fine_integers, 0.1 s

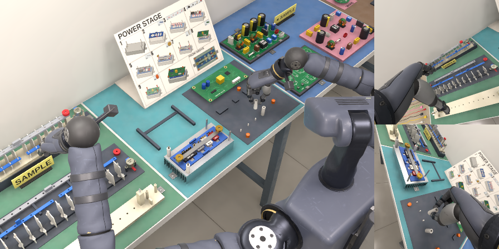R 516 -269 119, 0 0 -100, 74 67 0, 1, tips 14 35 124, 16 57 126, 6 44 66, -10 41 57, -22 40 53. L 539 420 353, 0 0 -100, -99 -17 0, 96, tips 15 12 123, 21 -106 124, 4 -106 125, -13 -107 122, -28 -104 102. Base. Camera -208 688 1333, 49 -44 -75, -65 -76 1
51615,-26883,11931,12732,28690,-25,63,1447,3488,12417,1591,5656,12577,615,4446,6556,-997,4124,5746,-2160,4025,5256,53948,41999,35318,-23992,20261,14,9600,1509,1198,12309,2108,-10567,12423,400,-10620,12529,-1252,-10688,12155,-2813,-10438,10221,0,0,0

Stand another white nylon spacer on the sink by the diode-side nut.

50871,-22507,14106,12629,28746,-26,0,1777,4936,11922,1825,4252,12032,613,4492,6330,-1001,4187,5620,-2146,4099,5165,53964,42033,35294,-23994,20265,9,9600,1509,1198,12309,2108,-10566,12423,400,-10620,12530,-1252,-10688,12155,-2813,-10438,10221,1,0,1
